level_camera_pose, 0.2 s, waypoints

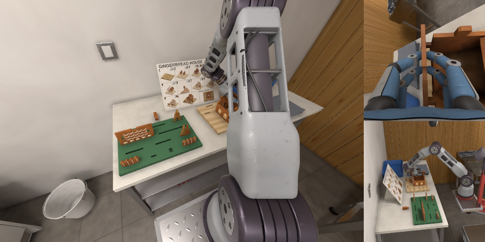R 342 392 594, 76 58 -28, -65 71 -28, 3, tips 18 -9 147, 18 9 147, -18 10 147, -18 -9 146. Base. Camera 531, 0 69 72, 100 0 0
R585598399576558472435571472003t500500500i500500500m500500500r500500500 B500500500

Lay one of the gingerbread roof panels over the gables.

R585598398576558472435571472000t500510495i500486494m500487494r500514494
